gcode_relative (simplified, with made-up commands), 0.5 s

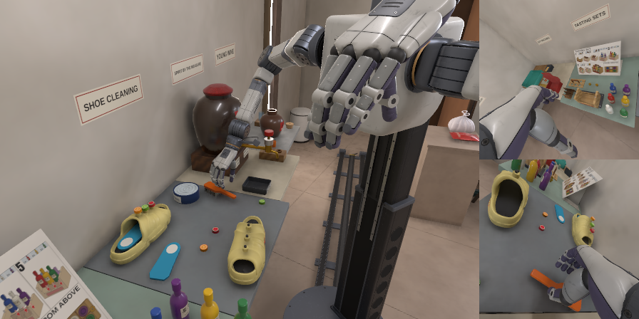R 294 -418 864, 0 0 -100, 93 37 0, 43, tips 15 18 125, 21 76 126, 3 76 125, -13 76 122, -27 78 109. L 488 332 1398, 0 0 -100, -100 0 0, 96, tips 15 12 123, 21 -106 124, 4 -106 125, -13 -107 122, -28 -104 102. Base. Camera 766 564 1522, -43 -78 -45, -88 48 -1

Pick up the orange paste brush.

T1 G91 G1 X0.3 Y-0.9 Z-7.1 A0.0 B0.0 C-0.2 S40.2
T1 M100 (thumb) -0.1 3.0 0.0
T1 M100 (index) -0.1 -3.5 -0.1
T1 M100 (middle) 0.6 -2.1 0.4
T1 M100 (ring) 0.0 -2.5 0.0
T1 M100 (little) 0.4 -3.0 -0.4
